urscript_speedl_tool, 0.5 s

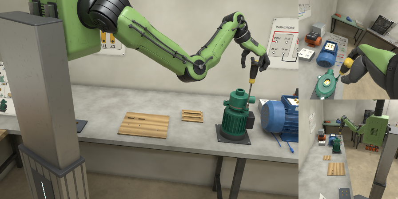R 453 384 1069, 8 98 19, 92 0 -38, 56, tips 15 11 124, 24 82 126, 7 82 125, -10 40 66. Base. Camera 767, 1 46 89, 100 -2 0

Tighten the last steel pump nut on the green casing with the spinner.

speedl(in_tool([0.007, 0.016, -0.001, 0.00, 0.00, -0.01]), a=5)
rq_move(105)
set_thumb([0.000, 0.000, 0.000])
set_index([0.000, 0.000, 0.000])
set_middle([0.000, 0.000, 0.000])
set_ring([0.000, 0.000, 0.000])
set_base([0.000, 0.000, 0.000])
